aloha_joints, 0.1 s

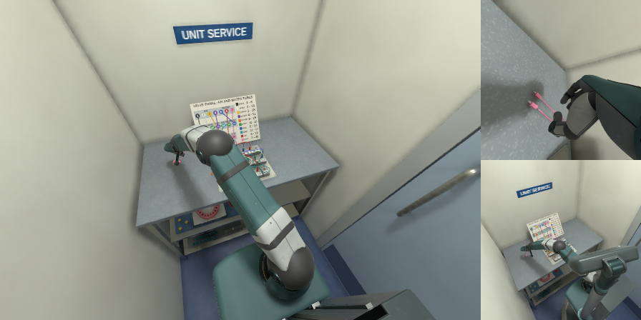R joints -22 51 76 6 -36, 749 275 92, 38 -23 -90, 63 77 7, 11, tips 17 28 106, 17 66 108, 6 43 74. Torso joints 639. Base. Head -19 47. Camera 16 148 740, 65 -22 -73, -32 -95 0
[-0.391, 0.885, 1.319, 0.110, -0.636, 0.12, 0.017, 0.028, 0.106, 0.017, 0.066, 0.108, 0.006, 0.043, 0.074, 0.639, 0.000, 0.000, 0.000, -0.327, 0.820]

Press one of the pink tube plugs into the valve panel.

[-0.447, 0.992, 1.209, 0.109, -0.771, 0.12, 0.018, 0.027, 0.107, 0.017, 0.066, 0.108, 0.006, 0.044, 0.074, 0.639, 0.000, 0.000, 0.000, -0.327, 0.820]
